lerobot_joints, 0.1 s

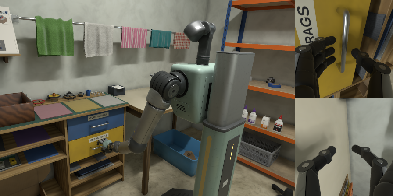R joints 15 14 4 116 -21 -60 28, 699 -284 889, 93 -1 -36, 36 -1 93, 31, tips 0 -25 145, 23 102 129, 0 24 147, -23 103 129. L joints 14 12 -31 54 18 -5 27, 688 230 475, 90 3 -43, -43 0 -90, 33, tips 0 24 144, 23 -25 147, 0 -26 146, -23 -24 146. Torso joints 573. Base. Camera -523 860 1286, 72 -63 -29, -65 -76 6
{"right_j1.pos": 15.2, "right_j2.pos": 13.6, "right_j3.pos": 3.6, "right_j4.pos": 115.8, "right_j5.pos": -21.4, "right_j6.pos": -60.0, "right_j7.pos": 28.2, "right_grip.pos": 25, "right_thumb_x.pos": 0.0, "right_thumb_y.pos": -25.3, "right_thumb_z.pos": 145.3, "right_index_x.pos": 23.0, "right_index_y.pos": 102.3, "right_index_z.pos": 128.8, "right_middle_x.pos": 0.0, "right_middle_y.pos": 23.7, "right_middle_z.pos": 147.0, "right_ring_x.pos": -23.0, "right_ring_y.pos": 102.7, "right_ring_z.pos": 129.0, "left_j1.pos": 13.8, "left_j2.pos": 11.9, "left_j3.pos": -30.8, "left_j4.pos": 54.3, "left_j5.pos": 18.0, "left_j6.pos": -4.7, "left_j7.pos": 27.3, "left_grip.pos": 26, "left_thumb_x.pos": 0.0, "left_thumb_y.pos": 24.4, "left_thumb_z.pos": 144.5, "left_index_x.pos": 23.0, "left_index_y.pos": -24.7, "left_index_z.pos": 146.8, "left_middle_x.pos": 0.0, "left_middle_y.pos": -25.9, "left_middle_z.pos": 146.0, "left_ring_x.pos": -23.0, "left_ring_y.pos": -24.3, "left_ring_z.pos": 146.3, "t1.pos": 573.0, "forward.pos": 0.0, "left.pos": 0.0, "turn_left.pos": 0.0}

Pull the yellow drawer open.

{"right_j1.pos": 15.2, "right_j2.pos": 13.6, "right_j3.pos": 3.6, "right_j4.pos": 115.8, "right_j5.pos": -21.3, "right_j6.pos": -60.0, "right_j7.pos": 28.2, "right_grip.pos": 25, "right_thumb_x.pos": 0.0, "right_thumb_y.pos": -25.6, "right_thumb_z.pos": 145.3, "right_index_x.pos": 23.0, "right_index_y.pos": 102.4, "right_index_z.pos": 128.7, "right_middle_x.pos": 0.0, "right_middle_y.pos": 24.0, "right_middle_z.pos": 146.9, "right_ring_x.pos": -23.0, "right_ring_y.pos": 102.9, "right_ring_z.pos": 128.8, "left_j1.pos": 15.2, "left_j2.pos": 11.0, "left_j3.pos": -30.7, "left_j4.pos": 51.3, "left_j5.pos": 18.0, "left_j6.pos": -2.9, "left_j7.pos": 27.5, "left_grip.pos": 23, "left_thumb_x.pos": 0.0, "left_thumb_y.pos": 23.4, "left_thumb_z.pos": 145.5, "left_index_x.pos": 23.0, "left_index_y.pos": -21.7, "left_index_z.pos": 146.8, "left_middle_x.pos": 0.0, "left_middle_y.pos": -21.9, "left_middle_z.pos": 147.0, "left_ring_x.pos": -23.0, "left_ring_y.pos": -21.3, "left_ring_z.pos": 147.3, "t1.pos": 573.0, "forward.pos": 0.0, "left.pos": -0.1, "turn_left.pos": 0.0}
